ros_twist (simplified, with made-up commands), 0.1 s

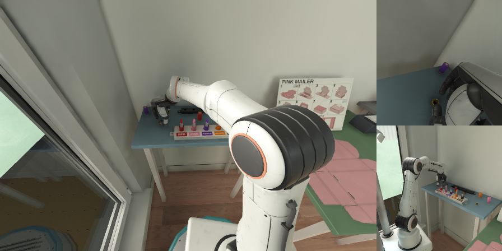R 577 405 19, -5 11 -99, 71 70 5, 13, tips 24 42 154, 25 91 156, 9 61 105, -14 57 94, -30 55 85. Base. Camera 24 169 515, 73 10 -67, 13 -99 0

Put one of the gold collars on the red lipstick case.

twist: {linear: {x: -0.014, y: 0.008, z: -0.029}, angular: {x: 0.00, y: 0.00, z: 0.00}}
gripper: {position: 0.014}
thumb: {thumb_x: 0.000, thumb_y: 0.000, thumb_z: 0.000}
index: {index_x: 0.000, index_y: 0.000, index_z: 0.000}
middle: {middle_x: 0.000, middle_y: 0.000, middle_z: 0.000}
ring: {ring_x: 0.000, ring_y: 0.000, ring_z: 0.000}
little: {little_x: 0.000, little_y: 0.000, little_z: 0.000}
cmd_vel: {linear: {x: 0.000, y: 0.000}, angular: {z: 0.00}}
